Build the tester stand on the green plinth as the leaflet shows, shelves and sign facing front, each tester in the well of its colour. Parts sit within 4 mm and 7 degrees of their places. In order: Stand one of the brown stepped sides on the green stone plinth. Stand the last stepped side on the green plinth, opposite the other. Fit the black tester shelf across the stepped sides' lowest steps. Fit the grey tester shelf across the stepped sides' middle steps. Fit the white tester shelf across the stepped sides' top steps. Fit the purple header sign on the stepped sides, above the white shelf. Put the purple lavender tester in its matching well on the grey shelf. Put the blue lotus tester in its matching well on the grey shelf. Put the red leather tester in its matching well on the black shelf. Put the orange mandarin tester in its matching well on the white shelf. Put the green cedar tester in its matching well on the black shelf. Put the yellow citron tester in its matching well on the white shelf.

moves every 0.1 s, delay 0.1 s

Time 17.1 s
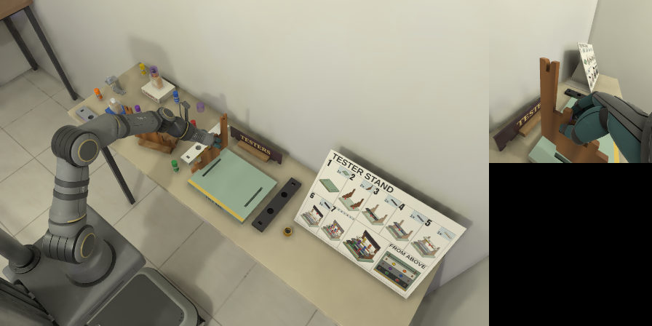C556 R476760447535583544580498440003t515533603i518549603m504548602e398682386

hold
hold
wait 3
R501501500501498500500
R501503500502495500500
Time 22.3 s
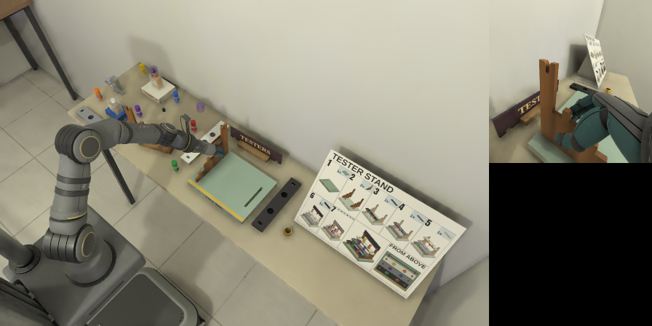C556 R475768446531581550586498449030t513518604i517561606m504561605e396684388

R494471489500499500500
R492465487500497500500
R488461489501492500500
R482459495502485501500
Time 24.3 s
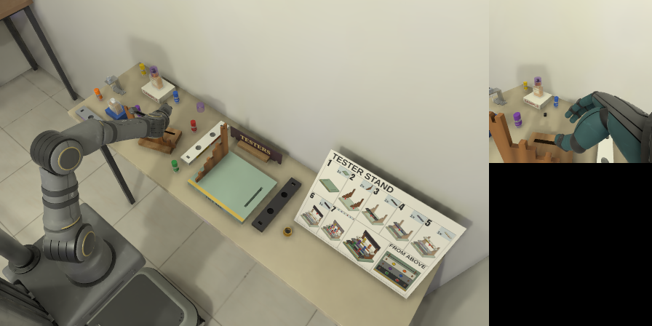C556 R419750468450581532551498586031t513518604i517561606m504561605e393674375

R468524509497480499500
R478521506498486499500
R487517504499490500500
hold
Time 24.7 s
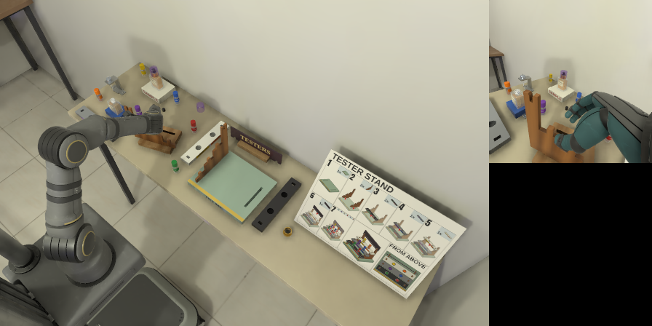C556 R410757471446582519533500594031t513518604i517561606m504561605e394678381

hold
hold
hold
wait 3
R498506501t500505500i500495500m500495500
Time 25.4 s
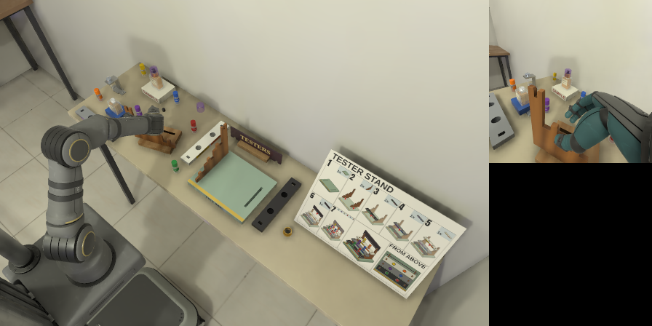C556 R409758471445582518532500595031t513518604i517561606m504561605e394678381

R495514502
R492522503500501500500
R491526504t500504500i500496499m500499500
R492525504t499500500i500499500m500499500
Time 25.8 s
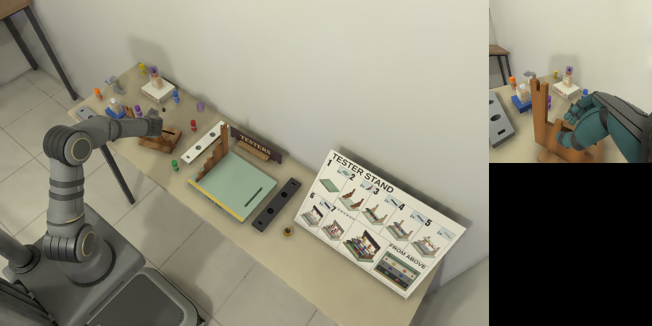C556 R407764472446582518532500595021t513522604i517556605m504557605e394680384

R493522504t500503499i500497499m500499500
R495514503t500499500i500501500
R498507501
hold
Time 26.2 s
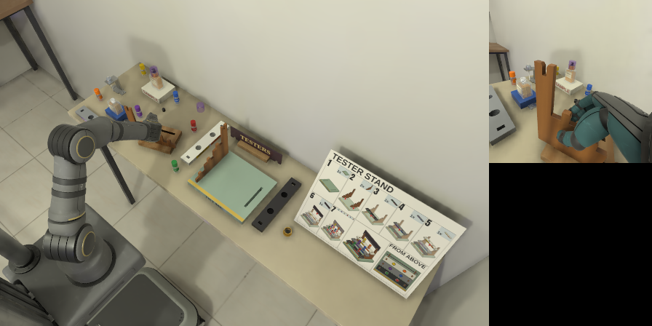C556 R405770473446582519532500595020t513523604i517555605m504556605e394683387

hold
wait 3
Rt500506501i501495500m500494500
Rt501513497i501490497m500491496
Rt502514497m500491496
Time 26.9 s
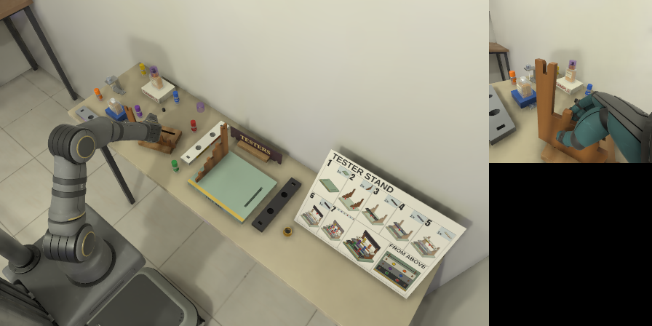C556 R405770473446582519533500595012t513527604i518552605m504551604e395683387

Rt502516495i499491496m500491495
Rt502514495i499491496m500492495
Rt502515494m500492495
Rm501492495
Rt502515494
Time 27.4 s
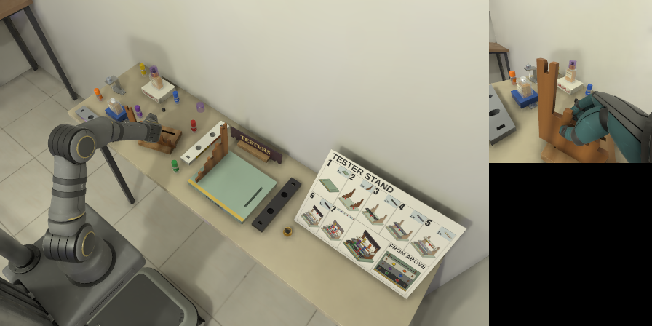C556 R405770473446582519532500595003t514532603i518548603m503547601e395683387

hold
hold
R501494499
R500488500
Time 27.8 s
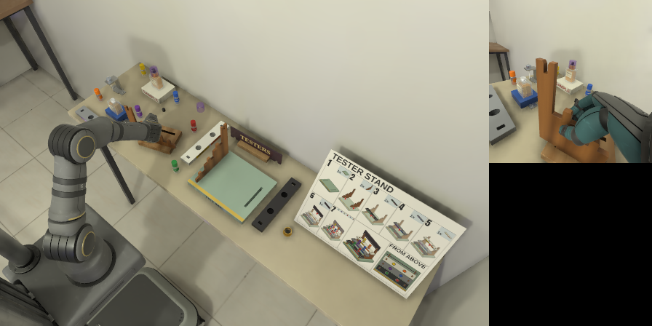C556 R405770473446582518532500595003t514532603i518548603m505547601e394683387

R500482500
R501478499500501499500
R503477497500502499500
R506476495500504499500
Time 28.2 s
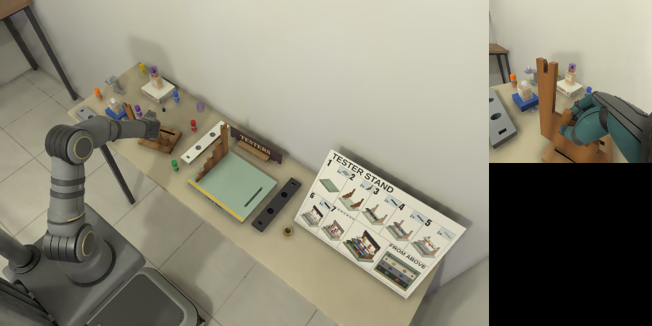C556 R405765473446582519533500594003t514532603i518548603m505547601e393680384

R514475488501506499500
R522473480501509498500
R533470471502511496500
R541468464503513495500
